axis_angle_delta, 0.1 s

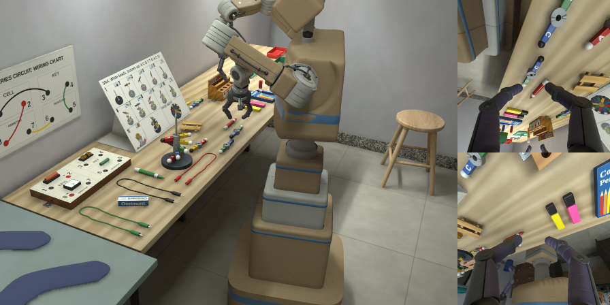R 354 -303 152, -24 29 -93, -76 -65 0, 38, tips 0 -28 146, 0 27 146. L 272 -13 100, 11 -35 -93, 96 28 0, 38, tips 0 27 146, 0 -27 147. Base. Camera -13 1722 910, 16 -86 -49, -98 -20 3

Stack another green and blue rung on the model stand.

right position: 0.0 0.0 0.0; gripper: 3.8; thumb: 0.0 0.0 0.0; index: 0.0 0.0 0.0
left position: -0.1 -1.2 -2.2; rotation: -0.09 0.02 -1.00 5.0; gripper: 3.8; index: 0.0 0.0 0.0
base: 0.0 0.0 0.0
